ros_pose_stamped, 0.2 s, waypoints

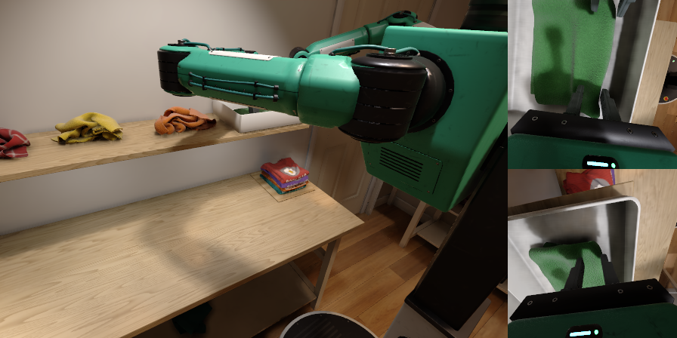R 664 -93 437, 17 11 -98, -98 6 -16, 30. L 675 49 435, 13 -31 -94, -99 7 -16, 31. Base. Camera -134 636 757, 69 -52 -51, -57 -82 7
right_pose: {position: {x: 0.6635, y: -0.0928, z: 0.4374}, orientation: {x: -0.685, y: 0.721, z: -0.019, w: 0.098}}
right_gripper: {position: 0.0302}
left_pose: {position: {x: 0.6747, y: 0.0490, z: 0.4351}, orientation: {x: 0.663, y: -0.729, z: 0.161, w: 0.057}}
left_gripper: {position: 0.0305}
base: {forward: 0.0000, left: 0.0000, turn_left: 0.000}

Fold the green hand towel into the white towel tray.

right_pose: {position: {x: 0.6601, y: -0.0926, z: 0.4617}, orientation: {x: -0.684, y: 0.723, z: -0.015, w: 0.093}}
left_pose: {position: {x: 0.6710, y: 0.0497, z: 0.4587}, orientation: {x: 0.663, y: -0.729, z: 0.160, w: 0.058}}
base: {forward: 0.0002, left: 0.0000, turn_left: 0.000}
